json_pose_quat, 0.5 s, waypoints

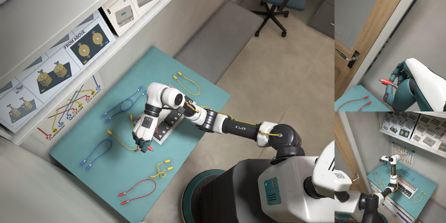R 532 -166 349, 10 45 -89, 34 82 45, 1, tips 18 35 106, 18 57 108, 7 45 63, -10 43 56, -22 41 51. Base. Camera 497 86 1272, -5 -41 -91, -100 0 5
{"arm": {"position": [0.532, -0.166, 0.349], "rotation": [0.007, 0.183, 0.955, 0.236], "gripper": 0.001, "thumb": [0.018, 0.035, 0.106], "index": [0.018, 0.057, 0.108], "middle": [0.007, 0.045, 0.063], "ring": [-0.010, 0.043, 0.056], "little": [-0.022, 0.041, 0.051]}, "base": [0.000, 0.000, 0.000]}

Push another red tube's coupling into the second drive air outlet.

{"arm": {"position": [0.487, -0.249, 0.256], "rotation": [0.013, 0.104, 0.978, 0.178], "gripper": 0.000, "thumb": [0.018, 0.039, 0.104], "index": [0.019, 0.052, 0.105], "ring": [-0.010, 0.043, 0.055]}}
